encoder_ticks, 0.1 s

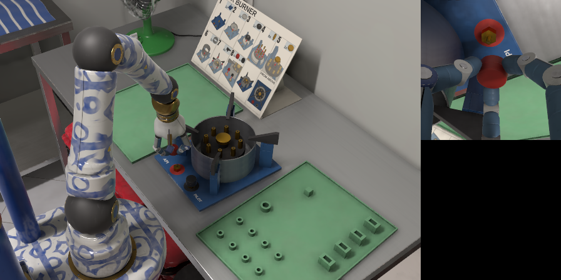R joints -45 20 -14 125 13 27 -97, 397 224 107, 13 10 -99, -48 88 3, 24, tips 0 -19 145, 18 11 146, -18 11 145. Torso joints 583. Base. Camera -149 -734 1175, 42 59 -69, 82 -58 0
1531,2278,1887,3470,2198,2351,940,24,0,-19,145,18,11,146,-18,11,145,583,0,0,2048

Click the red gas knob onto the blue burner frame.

1560,2315,1917,3483,2225,2298,911,10,0,4,132,-13,-8,124,13,-5,124,584,0,0,2048
